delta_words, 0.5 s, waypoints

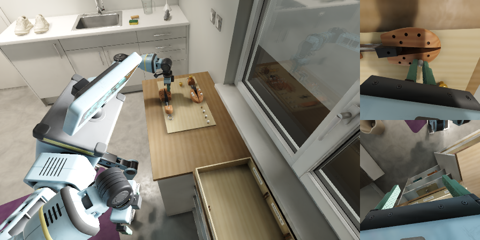R -175 651 180, 0 100 0, 4 0 100, 110. L -107 882 1115, 0 100 0, 6 0 100, 14. Base. Camera 945, -2 74 67, 100 2 0

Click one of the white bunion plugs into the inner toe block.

R up 1 away 1 L left 1 up 2 tipaway 0 open 15
